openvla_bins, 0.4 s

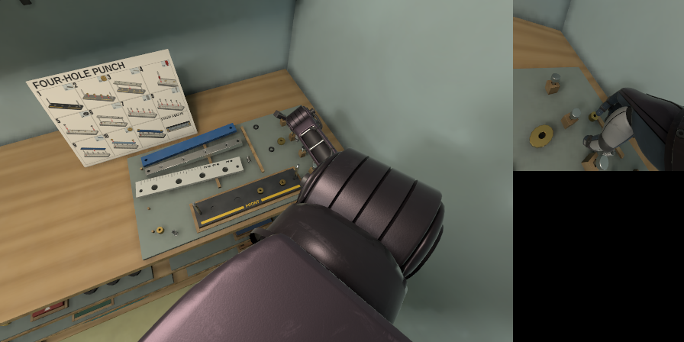R 163 -130 822, -7 44 89, 67 -65 37, 24, tips 12 14 105, 13 65 105, 6 37 62, -8 34 55, -18 33 50. Base. Head -48 60. Camera 719, 0 -50 -87

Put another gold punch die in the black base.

147 117 140 138 145 175 77 128 128 128 128 128 128 128 128 128 128 128 128 128 128 128 128 128 128 128 128
